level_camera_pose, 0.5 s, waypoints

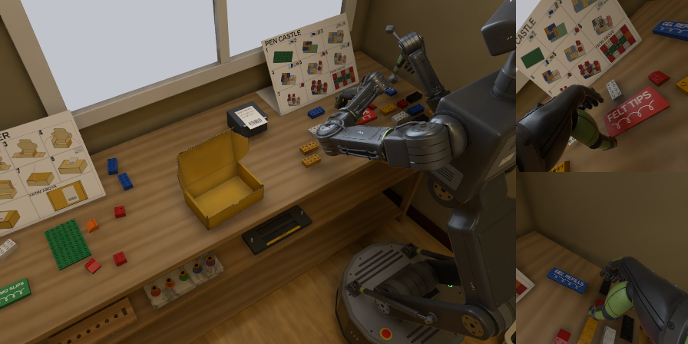R 562 928 1401, -16 96 21, 80 0 61, 64, tips 15 7 125, 21 86 125, 4 86 125, -13 87 122, -27 89 109. L 358 1015 1255, 0 100 -1, 49 0 -87, 75, tips 15 -1 125, 21 -92 125, 4 -92 125, -13 -92 121, -27 -90 109. Base. Camera 1082, 0 73 68, 100 0 0
R640732600484596521580500561064t500500500i500500500m500500500r500500500l500500500 L589754564500600499549500413075t500500500i500500500m500500500r500500500l500500500 B500500500

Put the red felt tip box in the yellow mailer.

R640732600484596521579500561064 L591761566499600500549500413075m500501501l499496498
